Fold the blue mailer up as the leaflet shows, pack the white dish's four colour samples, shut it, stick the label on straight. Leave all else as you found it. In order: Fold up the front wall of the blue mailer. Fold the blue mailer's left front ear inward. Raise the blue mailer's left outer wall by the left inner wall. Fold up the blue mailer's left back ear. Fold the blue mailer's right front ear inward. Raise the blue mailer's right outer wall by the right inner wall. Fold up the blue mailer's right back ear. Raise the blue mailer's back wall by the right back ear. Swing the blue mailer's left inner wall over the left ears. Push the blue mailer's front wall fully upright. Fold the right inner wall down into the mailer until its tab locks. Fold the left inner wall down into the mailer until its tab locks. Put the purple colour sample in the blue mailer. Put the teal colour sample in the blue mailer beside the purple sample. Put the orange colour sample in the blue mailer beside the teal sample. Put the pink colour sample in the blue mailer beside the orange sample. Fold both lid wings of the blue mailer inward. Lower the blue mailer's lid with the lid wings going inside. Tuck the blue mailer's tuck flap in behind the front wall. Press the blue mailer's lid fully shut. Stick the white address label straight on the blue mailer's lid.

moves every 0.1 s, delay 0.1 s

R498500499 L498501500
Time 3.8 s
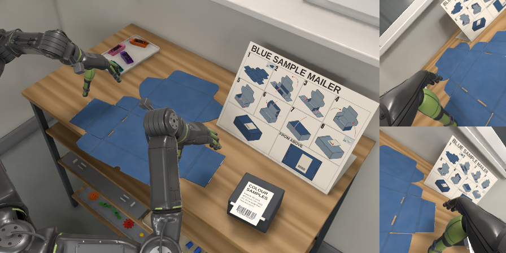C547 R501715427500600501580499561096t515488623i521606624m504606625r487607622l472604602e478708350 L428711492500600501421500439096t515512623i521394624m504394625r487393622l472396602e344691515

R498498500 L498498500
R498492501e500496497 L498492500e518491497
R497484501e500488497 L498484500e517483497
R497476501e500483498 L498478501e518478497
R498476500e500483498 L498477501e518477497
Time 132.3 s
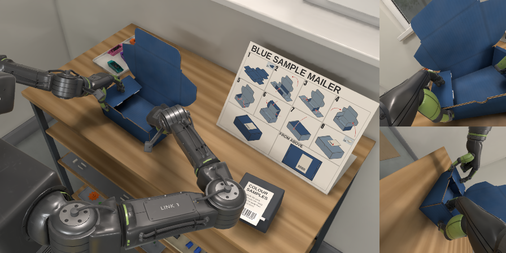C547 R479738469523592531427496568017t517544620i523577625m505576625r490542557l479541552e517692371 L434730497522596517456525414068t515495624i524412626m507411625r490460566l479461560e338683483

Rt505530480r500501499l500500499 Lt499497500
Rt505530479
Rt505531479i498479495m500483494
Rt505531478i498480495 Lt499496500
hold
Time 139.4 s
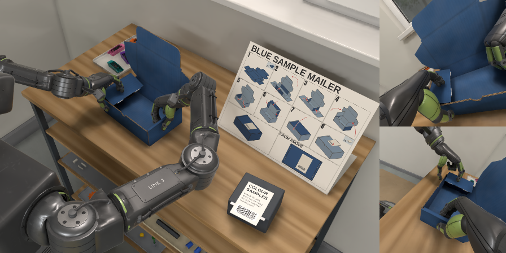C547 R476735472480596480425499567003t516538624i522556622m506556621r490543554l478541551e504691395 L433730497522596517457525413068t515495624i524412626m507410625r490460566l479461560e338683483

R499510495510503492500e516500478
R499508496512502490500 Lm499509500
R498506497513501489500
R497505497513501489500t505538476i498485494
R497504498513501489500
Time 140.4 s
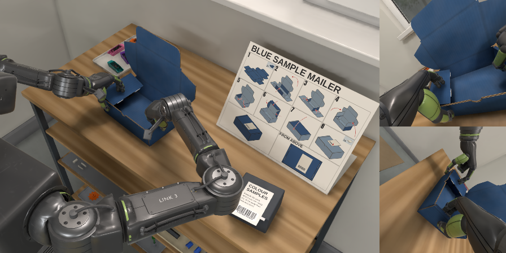C547 R477735470520595524427498568003t516542623i522561623m504561623r490543556l478541551e516687376 L434730497522596517457525413066t515494624i524412626m506415625r490460566l479461560e338683483

Lm500502501
R499498501 Lm500501501
hold
Rt505536478m501485492 Lm499500501
hold
R499499501500500500500 Lm499499501
R499501501497500503500
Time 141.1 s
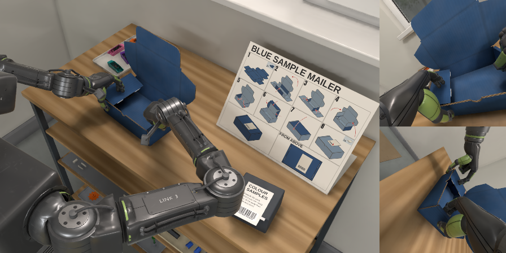C547 R477735471524593529427497568003t516542623i522561623m505561623r490543556l478541551e517686375 L434730497522596517457525413066t515494624i524412626m506414625r490460566l479461560e338683483

R500503501494500506500 Lm500498502
R501506501492500508500
R501508500490500508500m500484491
R502510501488500509500 Lm500498501
R502511502486499511500 Lm499498501
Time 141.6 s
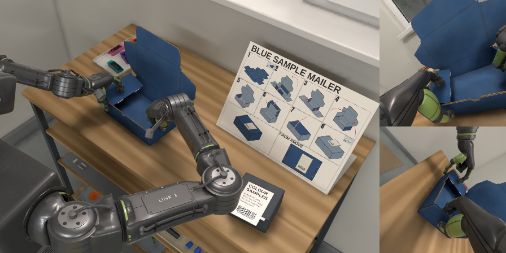C547 R477736471513597519427496569003t516543623i522561623m506561622r490543556l478541551e516687377 L433730497522596516457525413067t515494624i524412626m506413626r490460566l479461560e338683483

R501511501484499512500 L500507500
R501512501484499512500
R500512501486499511500t505537476i499485494m498488495
R499512501488500509500
R499512501488500507500
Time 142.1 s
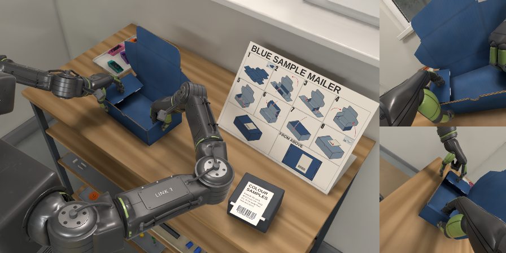C547 R477736471492600497427497568003t516543623i522561623m507561621r490543556l478541551e511689385 L434730497522596516457525413068t515494624i524412626m506411625r490460566l479461560e338683483

R499513502488500507500 Lm500501501
R499513502487500509500
R500514502487500510500
R500515502486501511500 Lm499504500
R501516501487502510500t506540475
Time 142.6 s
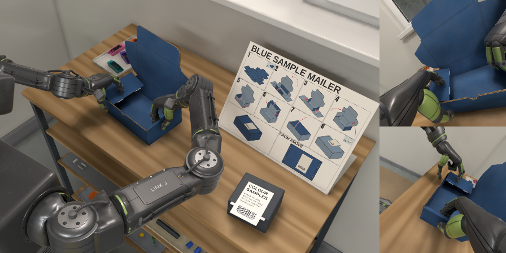C547 R476735472481597482426498567003t515540623i523559623m505558621r490543554l478541551e506690393 L433730497522596516457524413070t515494624i524412626m507408626r490460566l479461560e338683483

R501516499490502508500 Lm499507500
Lm499508500
hold
Lm499509500
Lm499509500
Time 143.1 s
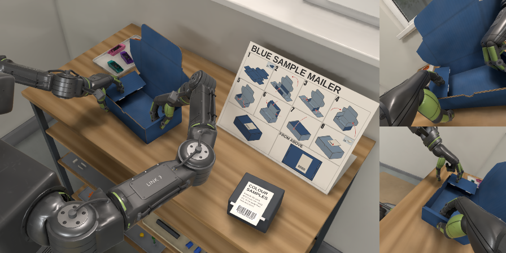C547 R475735473476594475425499566003t516539624i523558623m505557621r490543553l478541551e502690398 L433731497522596516457524413069t515495624i524412626m507409625r490460566l479461560e338683483

R503516496
R503516496495503504500t505539477i498489495m500493497 Lm499508500
R503514496500503500500t504534482i498492497m500496498e507503492
R502511495506503495500t503530485i499494498m500498499
R501508494510503493500t502527488i499495499m500499500 Lm498506500
R500505495512502492500t501523490i499495499m500498500 Lm498505500
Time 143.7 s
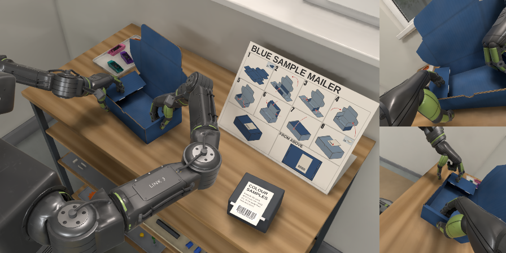C547 R476735473484597483426499567004t518541623i523560623m506559621r490544555l478541551e505689394 L434731497522596516457524413067t515495624i524412626m507413625r490460566l479461560e338683483

R499503496513502490500t500520491i499494498
R498501497513501490500t500516493m500495498 Lm499504500
R498500498508501494500t499515494
Rt499514494 Lm499503501
Ri499493498 Lm500503501
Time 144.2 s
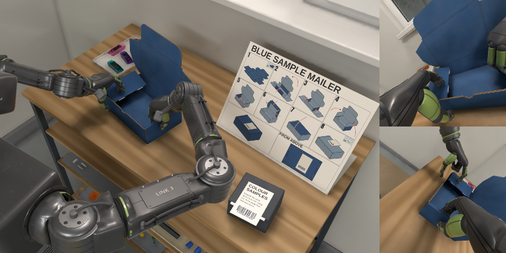C547 R476735472498600502427497568004t517542623i523562624m506562623r490543556l478541551e512688384 L434731497522596516457524413067t515495624i524412626m506414625r490460566l479461560e338683483

Rt500514494m500495498 Lm500502501
Rt500510496i499495498m500496498
Rt500503499i500498500m500499500
Rt500499500i500501500m500501500 Lm500502501
R499501500t500497500i500503500m500503500 Lm500501501
R498501500t500495500i500505500m500505500
R498500501t499486500i501508500m500508501r500498503l500500503 Lm499501501
Rt498486501i501504501m500504502r500497504l500499503
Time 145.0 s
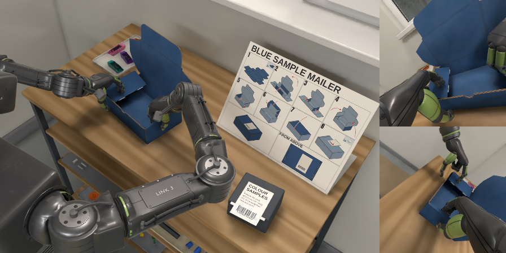C547 R475736472498600502427498569014t517538623i523567624m506566623r490543556l478541551e512688385 L434731497521596516457524413067t515495624i524412626m506413625r490460566l479461560e338683483

Rt498490501i501499501m500500502r500500505l501498506 Lm499500501
Ri500498501m500499501r500500503
Rr500500502l500500503
Rr500500502l500500502 Lm500500501
Rr500500502 Lm500499501
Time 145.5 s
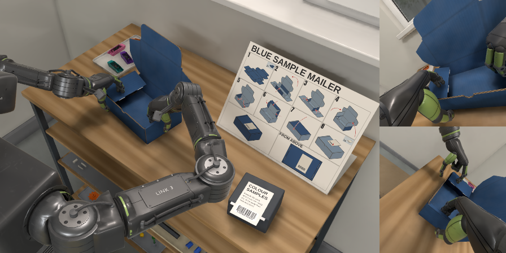C547 R475736473498600502427497569028t515525624i524568626m506568625r490541562l478540558e512688385 L434731497521596516457524413067t515495624i524412626m506413625r490460566l479461560e338683483

Rr500500502
Rr500500502l501500501
hold
R500498499
R500498498r500499501 Lm499499502
Lm499498502
Rr500499501
hold
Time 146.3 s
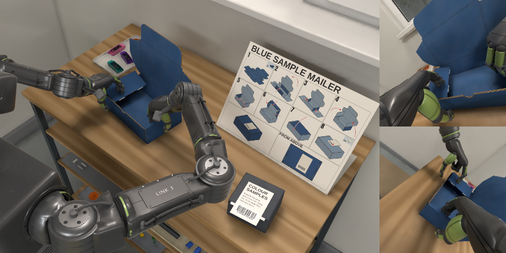C547 R475735472498600502427497569028t515525624i524568626m506568625r490540566l479539559e512688384 L434731497522596516457524413067t515495624i524412626m506412626r490460566l479461560e338683483

hold
R499500500502501498500t500505500i500495500m500495500 Lt500506501i500494500m500491501
R499500500504503496500 Lm500489501
R499500500505505496500t500505500i500494500m500495500 Lt500505500m500489500
R498500499505505496500t500504500i500499500m500495500e504492495
R498500499505505496500t500504500m500495500
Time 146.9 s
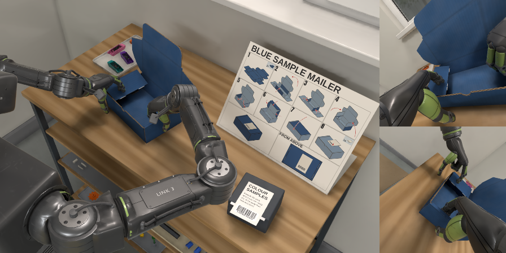C547 R475736473502600506430497571019t515530624i524564626m506564625r490540566l479539559e513687383 L434731497521596516457524413080t515500625i524406626m507403626r490460566l479461560e338683483

R499500500505504496500t500504500m501500500 Lm499499500
Rt499505500m500501499 L500497499m499500500
R499500499501501499500t499505500 L501492498m499502500
R499499499t500505500 L503488497m499503500e504492501
Rt500505500 L503486496m500504500e505491501
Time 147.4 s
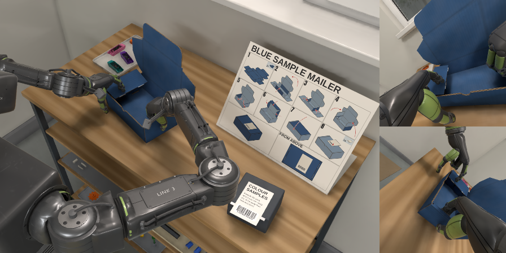C547 R475736473508599512434497575012t515536625i524564626m506563625r490540566l479539559e514685381 L434730497521597515457523413082t515501624i524406626m506401625r490460566l479461560e338682483

Rt500505500 L501481496m500503500e500489501
Rt500503499i500497500m500499500 L499476496m500503500e499489501
Rt502515493i499491497m500493497r500500498l500500499e500500500 L498473497e498487500
Rt503526487i498485495m499486494r500500497l500500497 L498475498m501501500
Rt504531483i497483494m499484493r500500497 L498484498
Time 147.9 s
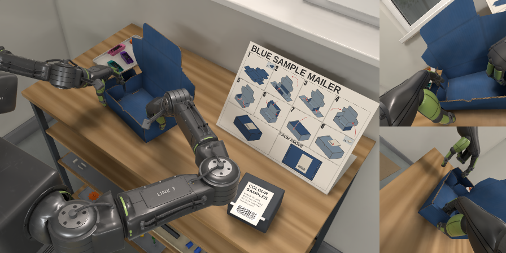C547 R475736473508599512434497575006t515541624i524562626m506562625r490540566l479539559e514685380 L434720495521597514456522413080t515501624i524406626m506406625r490460566l479461560e338676483

Rr500500497l501501497
Ri498484494r500500497
Rm500485493r500500497l501501498 L500499500
R500499498r500500497l500500498 L500498500500501500500t500494500i500505500m500506500
R502499495500498500500 L500495499501507500500t500488500i500511500m500512500
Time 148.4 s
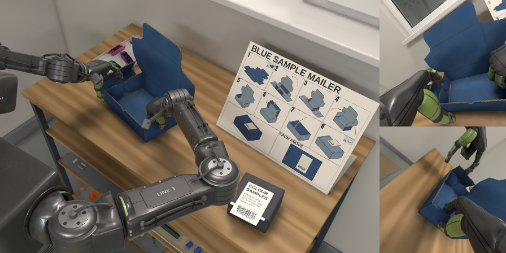C547 R475736473508599512434497575003t515542623i524561625m507561624r490540560l479540555e514685380 L434716495521597514456522413080t515501624i524406626m507406625r490460566l479461560e338675483

R504499491500495500500r500501497l500500498 L500491499501513500500t500488500i500511500m500512500
R505499489500494500500 L500489499501517500500t500489500i500511500m500512500
R505499490500494500500 L500489499501517500500t500490500i500510500m500505500
R506499490500495500500r500501499l500501499 L499490499501517501500t500497500i500505500m500505500
R506499490500495500500 L499490499501517501500t500498500i500503500m500503500
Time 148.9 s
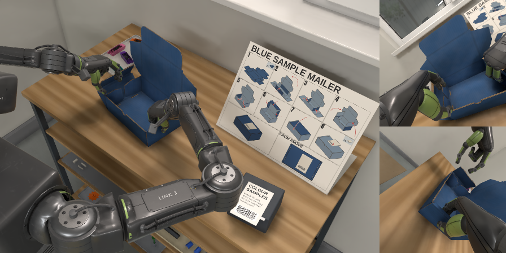C547 R477736469507599513428496569003t516542623i524561625m507560624r490541557l479541552e516686377 L434712495524597510435523427046t515484624i524423626m507422625r490460566l479461560e332674481

R505499490500494500500 L499489500501517500500t500499500i500502500m500502500e489493496
R505499490500494500500r499501499l500501499 L498489500501517500500t501489499i499507499m500505499r500500498l500500498
R505499490500495500500 L496490501501517500500t500496499i500503499m500503499r499500500l500500499
R505499490500495500500 L494491502501517500500t500501500i500498500m499500500r500500501
R505499490500494500500 L493492502501517500500m500498501l500500501
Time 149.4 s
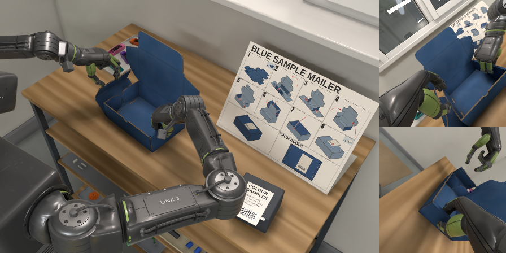C547 R480736464506599514422496562003t516542623i524561625m507560624r490542556l478542551e517687373 L433707496525597504416524452035t515478624i523429625m507427625r490460565l478461559e325671479

R504499491500494500500 L492494503501517501500
R502499494 L492497503501517501500t500501500
L492498504501516500500
L495499502501510500500
hold
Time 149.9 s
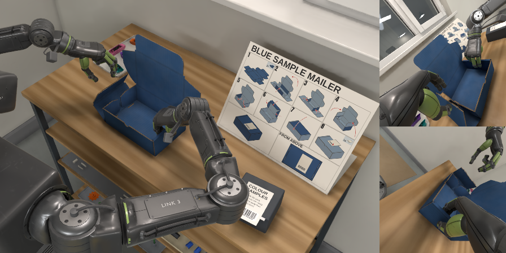C547 R481736461505599514418496557003t516542623i524561625m507560624r490542556l478542551e518687370 L429705498525597499405524478041t515481624i523425625m507425626r490460566l478461560e322672478

Rt502529484r500501500 L500499498500501500500
hold
hold
R500500499 L493502507500507498500
R500501499 L486505515500514497500
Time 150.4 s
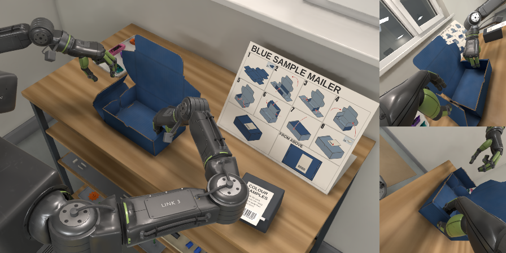C547 R481736461505599514418496557003t516542623i524561625m507560624r490543556l478542551e518687371 L429705498525597498405525481041t515481624i523425625m507425626r490460566l478461560e322673478

R500502499 L483507519500517496500
R500502499 L485506519501518495500
R500503499 L485506519501518495500e507510503
L486506518501517495500
L486506517501517495500
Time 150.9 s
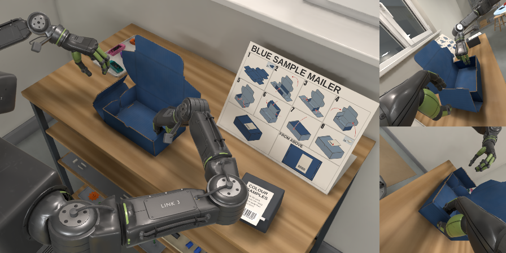C547 R481737461505599514418496557003t516542623i524561625m507560624r490543556l478542551e518688370 L420709509532594489407533514041t515481624i523425625m507425626r490460566l478461560e323681479

L487509517501518496500
L490513514500518496500
L494517510500517496500
L498520507501517496500
L500521505501517496500
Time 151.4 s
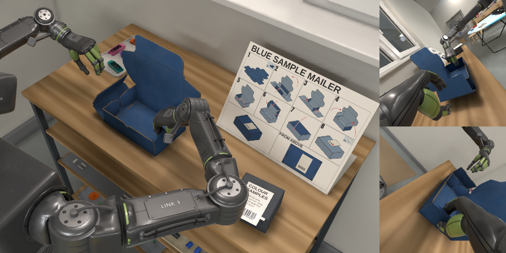C547 R481737461505599514418496557003t516542623i524561625m507560624r490543556l478542551e518688370 L415716515535591479418540540041t515481624i523425625m507425626r490460566l478461560e333686481

L502522503501515497500
Rt501529485 L503523502501512497500
L502524500501507498500
L503524497500503499500
L511515490498501498500e504507497
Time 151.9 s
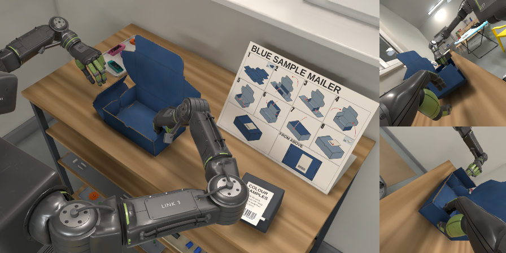C547 R481737461505599514418496557003t516542623i524561625m507560624r490543556l478542551e518688370 L416729516535590473430544556041t515481624i523425625m507425626r490460566l478461560e349691483

L520504482496500496500
L524496479494500492500
L524494479491500489500e503520494
L525496478490500488500e507527492
L526499478490500489500m500499500e510529490
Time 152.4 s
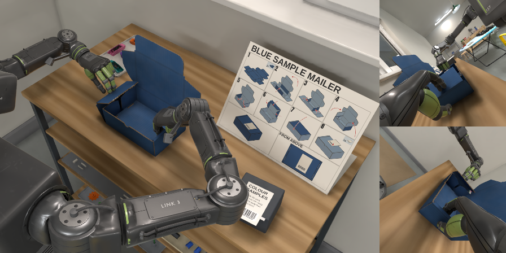C547 R481737461505599514418496557003t516542623i524561625m507560624r490543556l478542551e518688370 L427730507546581463438559551041t515481624i523425625m506426625r490460566l478461560e350697481

L526499478495500494500e507521492
L523500480501500501500
L516502486507499508500
L510507491510500512500t500499500
L506508495511500513500
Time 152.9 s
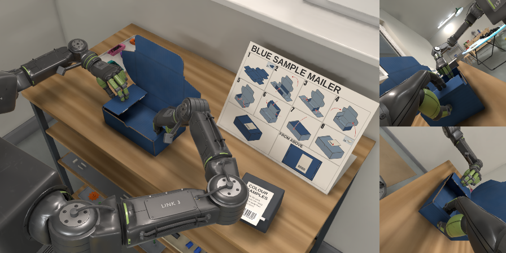C547 R481737461505599514418496557003t516542623i524561625m507560624r490543556l478542551e518688370 L438731498546581463437559551042t515482624i523425625m506425625r490460566l478461560e352705479

L505508496511500513500
L503505497507500508500
L501502498503500503500t500497500i500501500m500501500
hold
hold
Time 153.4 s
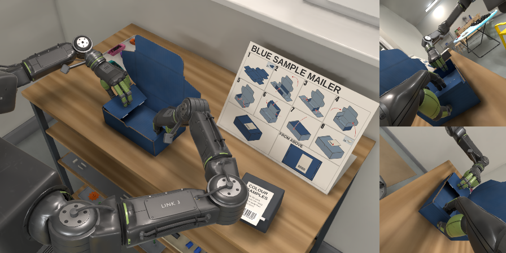C547 R481737461505599514418496557003t516542623i524561625m507560624r490543556l478542551e518688370 L439734497533591474430542557043t515483624i523425625m506425625r490460566l478461560e353701480

Rt501528486m498486493
L500500499500500500500t501492499i500504499m500504499r500500499l501500499
L500501499501500502500r500500498
L500502499501500503500l500500498
L501502499502500502500i500502500r500499498
L500503499502500503500l500500499
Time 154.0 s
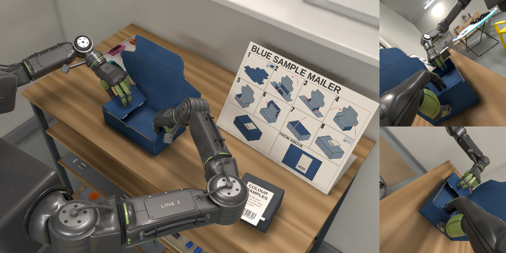C547 R481737461505599514418496557003t515542623i524561625m506560624r490543556l478542551e518688370 L439734498531592475428539558038t515480624i524428625m506427625r490460565l479461558e353701480

L500503499503500504500
L500502499503500504500t500495500i500503500m500503500
L500502499503500504500
L500502499503500504500t500495500i500503500
L499501500504500504500t500495500i500503500m500503500
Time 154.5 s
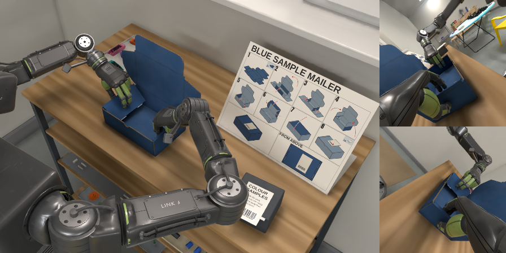C547 R481737461505599514418496557003t515542623i524561625m506560624r490543556l478542551e518688370 L439735498525595480426531559033t515477624i524429625m507429625r490459564l479461557e353699481

L498501501503500504500t500494499i500503500
L498501501503500504500t500493498i499504499m500504499l500500499
L498500501502500503500t500492498i499505499m500505499r500500499
Lt500493499i499505499m500505499
L499499500t501493499i500505499
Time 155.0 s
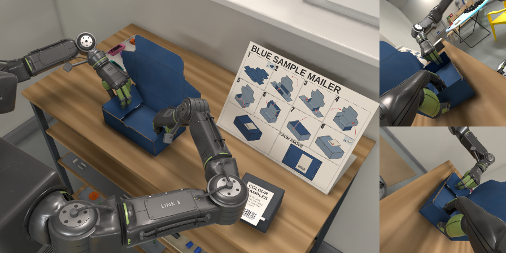C547 R481737461505599514418496557003t515542623i524561625m506560624r490543556l478542551e518688370 L438736499518597486424523561025t515472623i523432625m507432625r490459563l479460557e354697481

R500502499499500499500 Lt501492498i500506499m499506498r499500499
Lt501490498i500506499m499506498l500500499
Lt501489497i499506498m499506498
Lt501488497i499506498m500506498r500500499
Lt501487496i499507498m500506498
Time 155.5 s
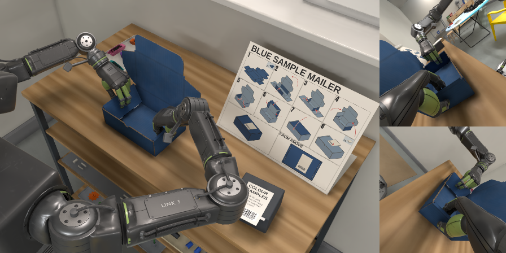C547 R481737461505599514418496557003t515542623i524561625m506560624r490543556l478542551e518687371 L438736499518597486424523561018t515469623i523436624m506436624r490459562l478460556e353697481

Lt501486496m500507498
L500498499t501485496i499508499r500499499l501499499
Rt500528486i497483493 Lt501484495i499508498m500508497
Lt501482494i499510497m500509497
Lt501480494i499511497m500510497r500500499
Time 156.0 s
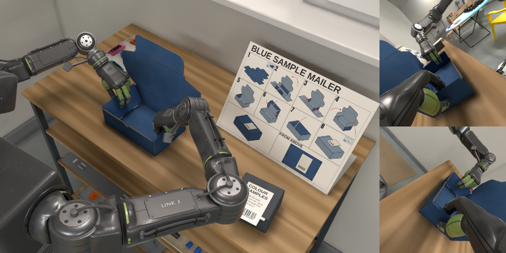C547 R481737461505599514418497557003t515542624i524561625m505560624r490543556l478542551e518687371 L438736499518597486424523561016t515469623i523437625m506437624r490459561l479460555e353697481

Lt502479493
Lt502477492i498511497m499510496l500500499
hold
L500500498503500499500t502476491i498512496m499511495r500499499
L500501497507499498500t502475490i499513495m499512494r500499498l500500499
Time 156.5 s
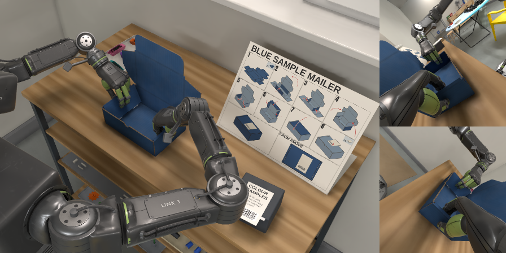C547 R481737461505599514418497557003t515542624i524561625m505560624r490543556l478542551e518687371 L438736499518597486424522561015t515468624i523438625m506438625r490459560l479459554e353697481

L500503497510499498500t502478492i499511496m499510495r500499497l500499498e486498500
L500504497511499498500t501482494i499508497m500508497
L499505497511499498500t501485495i499506498m500506498r500499498l500499498
L499507497511499498500t501486496m500505498
L499509497512499498500t500488496i499505498m500504498
